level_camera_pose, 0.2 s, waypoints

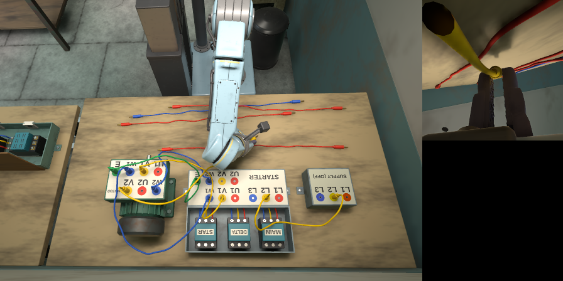R 99 746 318, 52 74 43, -64 0 77, 10. Base. Camera 779, -4 92 40, 100 4 0
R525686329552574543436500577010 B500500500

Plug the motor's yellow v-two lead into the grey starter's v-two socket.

R525678328541581541430500572000
